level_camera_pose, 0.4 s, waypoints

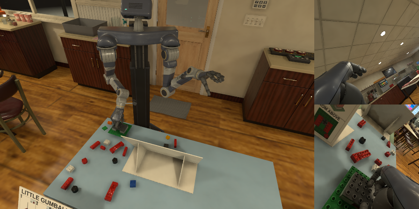R -242 906 904, 0 100 0, -32 0 -95, 23, tips 16 20 108, 17 70 108, 7 46 63, -11 43 56, -22 42 51. L 319 507 813, 33 38 -87, -13 93 35, 96, tips 15 12 123, 21 -106 124, 4 -106 125, -13 -107 122, -28 -104 102. Base. Camera 955, 2 61 79, 100 -3 0
R440727476500600500468500405023t500500500i500500500m500500500r500500500l500500500 L580627453533538413487593535096t500500500i500500500m500500500r500500500l500500500 B500500500

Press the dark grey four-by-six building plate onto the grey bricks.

R439727476502600499468500405030t500494501i499504501
